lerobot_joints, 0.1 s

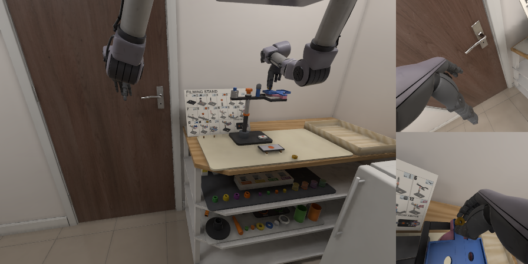R joints 20 9 87 -6 -73 27, 582 -378 303, 0 1 -100, 89 -45 0, 17, tips 14 29 124, 22 61 126, 5 62 125, -12 41 57, -27 39 52. L joints 21 21 79 22 -64 -4, 592 425 272, 0 0 -100, -100 0 0, 96, tips 15 12 123, 26 -105 124, 5 -106 125, -16 -106 122, -40 -102 103. Torso joints 788. Base. Camera -417 247 471, 91 -18 -38, -19 -98 1
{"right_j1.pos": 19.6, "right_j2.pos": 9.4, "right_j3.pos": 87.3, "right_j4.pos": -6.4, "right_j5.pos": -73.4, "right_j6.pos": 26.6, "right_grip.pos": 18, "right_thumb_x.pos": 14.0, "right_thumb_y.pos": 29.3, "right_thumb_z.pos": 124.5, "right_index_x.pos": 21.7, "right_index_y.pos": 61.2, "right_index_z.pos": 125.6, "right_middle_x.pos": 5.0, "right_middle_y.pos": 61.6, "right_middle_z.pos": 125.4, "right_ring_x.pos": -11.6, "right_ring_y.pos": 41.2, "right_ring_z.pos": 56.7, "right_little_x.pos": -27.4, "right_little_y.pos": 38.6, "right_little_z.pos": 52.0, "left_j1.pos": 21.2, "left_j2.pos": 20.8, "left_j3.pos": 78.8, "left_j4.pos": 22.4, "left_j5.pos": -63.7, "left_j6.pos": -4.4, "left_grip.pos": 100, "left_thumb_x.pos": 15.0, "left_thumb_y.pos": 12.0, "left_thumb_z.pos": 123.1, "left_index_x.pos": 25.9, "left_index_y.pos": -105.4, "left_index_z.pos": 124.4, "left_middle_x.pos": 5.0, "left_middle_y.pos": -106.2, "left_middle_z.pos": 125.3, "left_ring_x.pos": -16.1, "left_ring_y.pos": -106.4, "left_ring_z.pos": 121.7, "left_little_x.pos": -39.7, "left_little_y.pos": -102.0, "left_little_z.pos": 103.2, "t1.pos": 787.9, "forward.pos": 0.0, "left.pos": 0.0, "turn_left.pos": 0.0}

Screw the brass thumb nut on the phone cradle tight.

{"right_j1.pos": 24.6, "right_j2.pos": 3.4, "right_j3.pos": 77.9, "right_j4.pos": -26.5, "right_j5.pos": -80.5, "right_j6.pos": 53.6, "right_grip.pos": 2, "right_thumb_x.pos": 17.0, "right_thumb_y.pos": 45.2, "right_thumb_z.pos": 119.5, "right_index_x.pos": 20.7, "right_index_y.pos": 52.7, "right_index_z.pos": 122.7, "right_middle_x.pos": 5.0, "right_middle_y.pos": 55.6, "right_middle_z.pos": 123.0, "right_ring_x.pos": -11.6, "right_ring_y.pos": 42.7, "right_ring_z.pos": 55.8, "right_little_x.pos": -27.2, "right_little_y.pos": 38.7, "right_little_z.pos": 51.6, "left_j1.pos": 21.2, "left_j2.pos": 20.7, "left_j3.pos": 78.7, "left_j4.pos": 22.4, "left_j5.pos": -63.7, "left_j6.pos": -4.4, "left_grip.pos": 100, "left_thumb_x.pos": 15.0, "left_thumb_y.pos": 12.0, "left_thumb_z.pos": 123.1, "left_index_x.pos": 25.9, "left_index_y.pos": -105.4, "left_index_z.pos": 124.4, "left_middle_x.pos": 5.0, "left_middle_y.pos": -106.2, "left_middle_z.pos": 125.3, "left_ring_x.pos": -16.1, "left_ring_y.pos": -106.4, "left_ring_z.pos": 121.7, "left_little_x.pos": -39.7, "left_little_y.pos": -102.0, "left_little_z.pos": 103.2, "t1.pos": 788.0, "forward.pos": 0.0, "left.pos": -0.1, "turn_left.pos": 0.0}
